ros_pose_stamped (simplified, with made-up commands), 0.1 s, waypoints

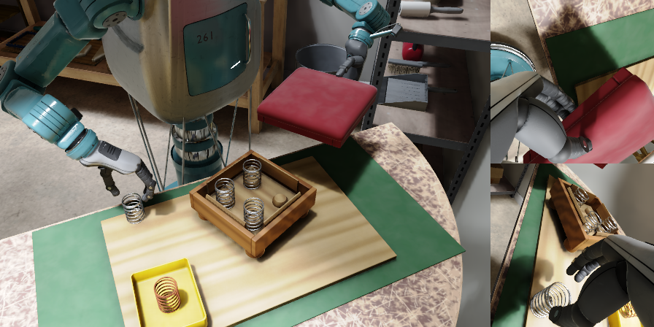R 265 -367 837, 0 0 -100, 74 67 0, 50, tips 15 16 124, 21 80 125, 4 81 126. L 391 174 921, 18 -98 4, -1 4 100, 35, tips 14 -23 124, 20 -73 125, 4 -74 125. Base. Camera 892 -621 1475, -54 51 -67, 69 72 -1
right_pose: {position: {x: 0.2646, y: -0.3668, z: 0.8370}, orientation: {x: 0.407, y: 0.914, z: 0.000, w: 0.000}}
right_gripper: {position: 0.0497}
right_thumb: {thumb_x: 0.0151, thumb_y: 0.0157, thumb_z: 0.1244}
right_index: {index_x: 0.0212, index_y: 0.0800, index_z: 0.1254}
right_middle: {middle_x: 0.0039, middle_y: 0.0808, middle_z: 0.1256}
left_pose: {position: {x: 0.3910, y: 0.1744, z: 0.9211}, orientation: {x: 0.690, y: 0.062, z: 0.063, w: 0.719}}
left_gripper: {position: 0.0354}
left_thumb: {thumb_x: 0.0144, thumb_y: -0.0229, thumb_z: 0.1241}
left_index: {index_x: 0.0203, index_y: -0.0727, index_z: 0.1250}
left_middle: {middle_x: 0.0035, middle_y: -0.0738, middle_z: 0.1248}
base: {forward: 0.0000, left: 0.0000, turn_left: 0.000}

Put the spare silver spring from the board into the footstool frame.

right_pose: {position: {x: 0.2638, y: -0.3664, z: 0.8115}, orientation: {x: 0.407, y: 0.913, z: 0.000, w: 0.000}}
right_gripper: {position: 0.0386}
right_thumb: {thumb_x: 0.0152, thumb_y: 0.0213, thumb_z: 0.1241}
right_index: {index_x: 0.0211, index_y: 0.0734, index_z: 0.1250}
right_middle: {middle_x: 0.0039, middle_y: 0.0744, middle_z: 0.1252}
left_pose: {position: {x: 0.3913, y: 0.1740, z: 0.9214}, orientation: {x: 0.690, y: 0.060, z: 0.058, w: 0.719}}
left_gripper: {position: 0.0210}
left_thumb: {thumb_x: 0.0177, thumb_y: -0.0608, thumb_z: 0.1091}
left_index: {index_x: 0.0200, index_y: -0.0475, index_z: 0.1172}
left_middle: {middle_x: 0.0046, middle_y: -0.0612, middle_z: 0.1209}
base: {forward: 0.0001, left: -0.0001, turn_left: 0.001}
